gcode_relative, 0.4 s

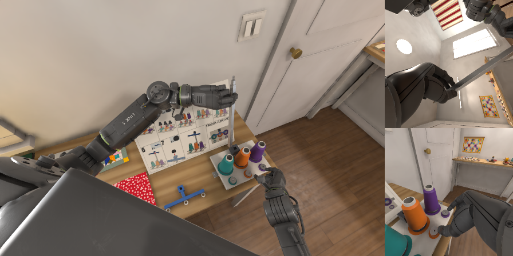R 427 -122 105, 38 48 -79, 79 -62 0, 26, tips 13 13 104, 13 65 105, 5 36 62, -8 34 56, -18 33 50. L 495 66 367, 77 -61 -20, 49 76 -42, 6, tips 14 -29 104, 21 -47 105, 5 -48 105, -9 -36 47, -18 -35 43. Base. Head 23 56. Camera 118 28 741, 51 22 -83, 39 -92 0

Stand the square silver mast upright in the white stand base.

T1 G91 G1 X0.2 Y-0.3 Z-0.1 A0.0 B0.0 C0.0 S25.3
T2 G91 G1 X14.4 Y-38.4 Z-15.5 A9.8 B-11.0 C-6.9 S0.0
